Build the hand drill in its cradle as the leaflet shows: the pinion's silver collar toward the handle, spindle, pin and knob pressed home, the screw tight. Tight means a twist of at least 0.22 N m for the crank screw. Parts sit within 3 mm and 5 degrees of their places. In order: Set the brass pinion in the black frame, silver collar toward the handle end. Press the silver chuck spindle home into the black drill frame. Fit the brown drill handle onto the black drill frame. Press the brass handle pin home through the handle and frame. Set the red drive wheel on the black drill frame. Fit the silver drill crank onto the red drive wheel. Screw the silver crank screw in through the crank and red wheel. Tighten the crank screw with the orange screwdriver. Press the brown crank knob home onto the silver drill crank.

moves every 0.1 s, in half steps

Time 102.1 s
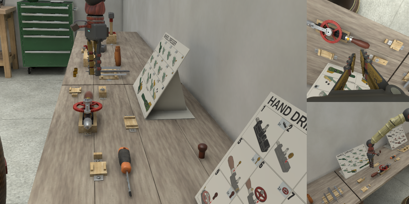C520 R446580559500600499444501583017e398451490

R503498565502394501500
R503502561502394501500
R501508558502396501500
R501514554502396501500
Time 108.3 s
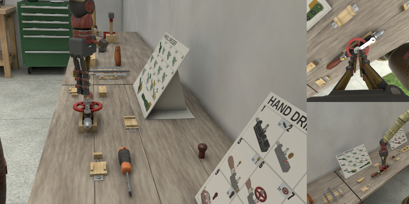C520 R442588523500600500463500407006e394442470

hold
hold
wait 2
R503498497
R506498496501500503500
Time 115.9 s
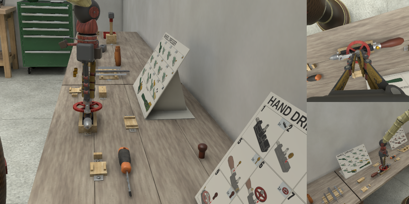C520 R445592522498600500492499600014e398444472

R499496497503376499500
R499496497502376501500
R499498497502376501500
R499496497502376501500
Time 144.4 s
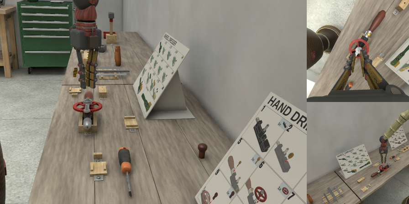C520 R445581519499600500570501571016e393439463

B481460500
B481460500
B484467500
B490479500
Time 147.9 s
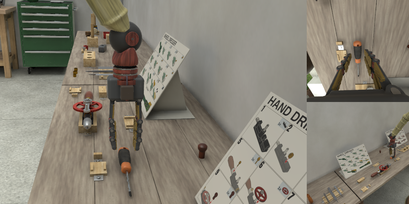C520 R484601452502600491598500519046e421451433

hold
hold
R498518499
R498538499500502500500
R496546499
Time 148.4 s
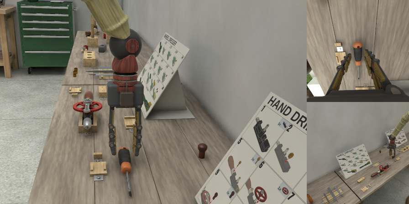C520 R484607453501600491598500518046e424454434

R498536499500502500500
R496522499
R498508499501502498460
R498500499501500498460
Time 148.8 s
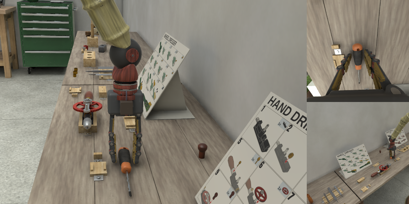C520 R483612453501600491599500517046e427457436

R498496499500500500460
hold
hold
R499498497500500500460
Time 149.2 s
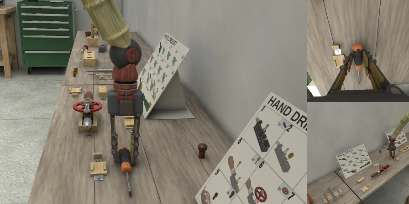C520 R483611453501600491599500517033e427457436

hold
hold
hold
hold
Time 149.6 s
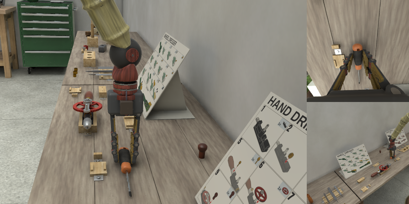C520 R483611453501600491599500517033e427457436

R498494499
R491478501500494500500
R477460504497484503500
R442458512489456507500
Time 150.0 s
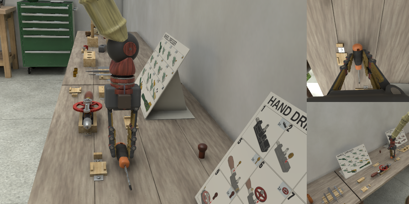C520 R480607453501599490597502526032e424454435

R411464520481430512500
R397468518475418514500
R402468510475416516500
R412468494474416518500
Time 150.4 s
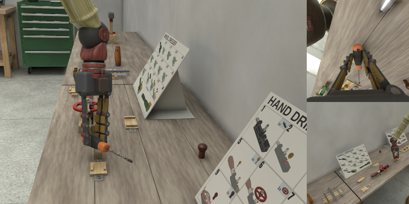C520 R462601456503597475571516569032e411448441

R424466482474416518500
R439462475472416517500
R452458469469416518500
R469454469468418518500
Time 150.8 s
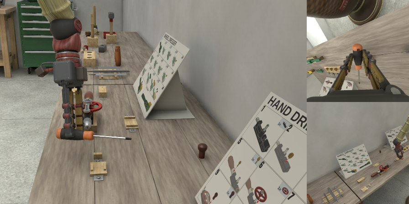C520 R447593451514590458507541591032e399442442

R482450468468418518500
R496446471464420516500
R507442477462420516500
R519440488460422515500
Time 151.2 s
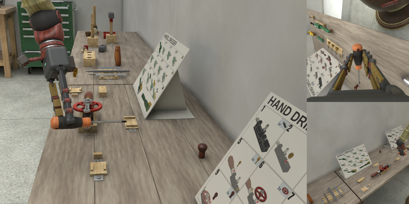C520 R447583446530581450459558570032e390438440

R529438498459422512500
R534436513456422509500
R536434529454424508500
R538436547450426507500
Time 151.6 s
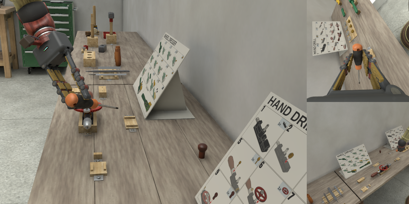C520 R454570449553568450428568515032e384435439

R536438563449426504500
R529440582448426502500
R519442595448426497500
R507448610446428495500
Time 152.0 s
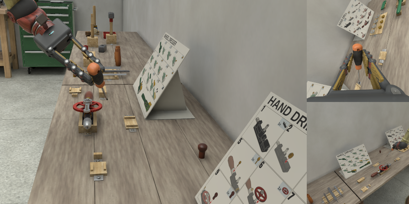C520 R460556469580549465440557444032e380434443

R494456622445430492500
R479464633447434488500
R465474637446436484500
R449490633450440481500
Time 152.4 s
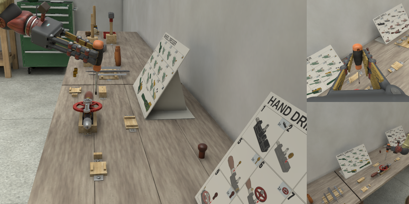C520 R454549498595530490481529406032e376437453

R440504623454446480500
R444510603462454481500
R452510580472464485500
R467506552480476490500
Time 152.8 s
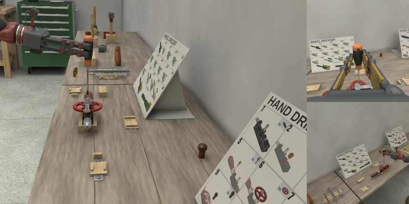C520 R444551517598519511510506401032e370444465

R480502529489486494500
R492500510496492499500
hold
R501498496500500500500
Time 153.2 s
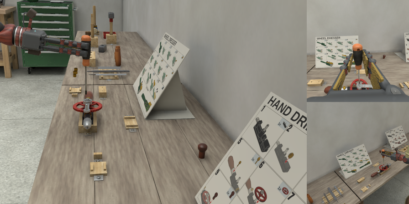C520 R441552522597517518518500402032e369445467

hold
hold
R499496497
hold
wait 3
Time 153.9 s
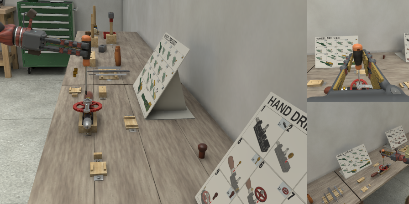C520 R441552522597517517517500401032e369445467

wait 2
R499500497
R501504498
R503508499
R503508499
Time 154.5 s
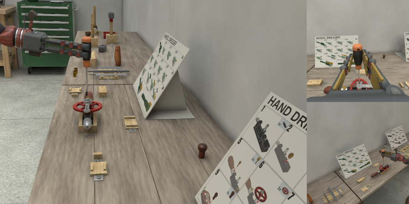C520 R441553522597517517517500401032e369446469

R501506498
R499502497
R500502496
R500502496
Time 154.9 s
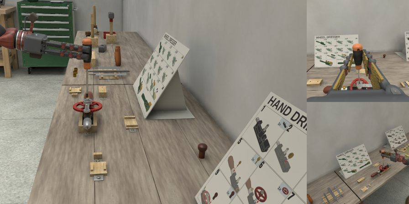C520 R442555522597517517517500401032e370447470

R499502497
R499502497
R499504497e502506518
R499504497
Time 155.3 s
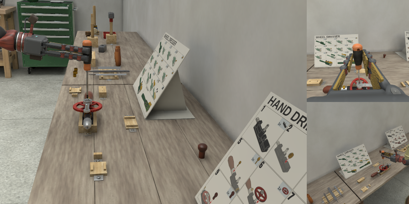C520 R442556522597516517517500402032e370448472

R499504497
R499496497
hold
hold
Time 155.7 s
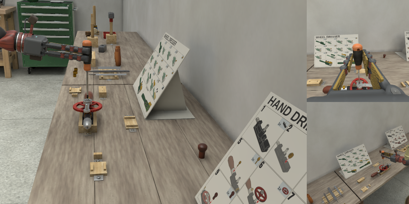C520 R442556522597516517517500401032e370448472

hold
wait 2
R499498497
hold
R499500497499504502500
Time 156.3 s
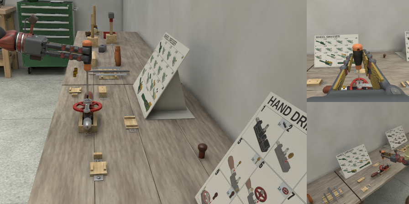C520 R442556522597516517517500401032e370448472

R499500497499512502500
R498500499500518500500
R498500499502518501500
R498498499502518501500
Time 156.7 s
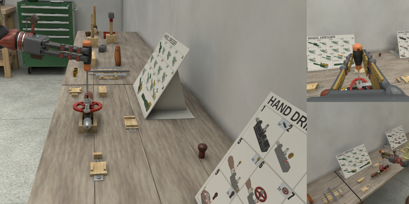C520 R441556523599516505505500400032e369450476

R501500498502518501500
R500500500502518501500
R500500500502518501500
R500498500502520501500
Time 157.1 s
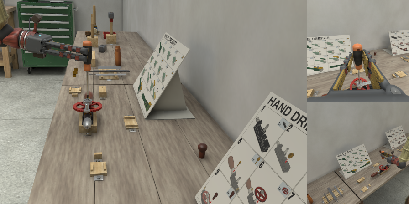C520 R442556523598516493493499400032e369452480

R501498498502520501500
R499500497502518501500
R499500497504512500500
R499498497504510500500
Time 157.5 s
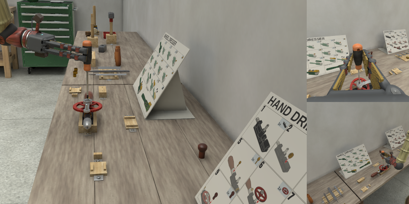C520 R441556524597516484484499401033e369455483

R499496497500500500500
R501496498
hold
hold
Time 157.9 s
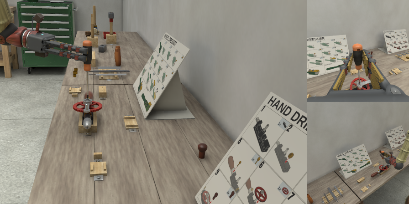C520 R442556524597517484484499401033e369454483

hold
R500496496500496500500
R500496496500494500500
R498496495500494500500
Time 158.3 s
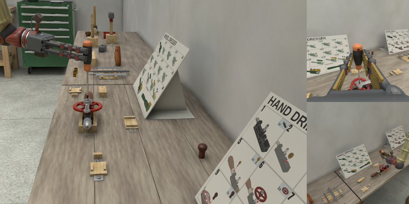C520 R442556524598517486486499401033e369454482

R498492495500498500500
R502476490502502501500
R506458474506508502500
R517456432523522507500
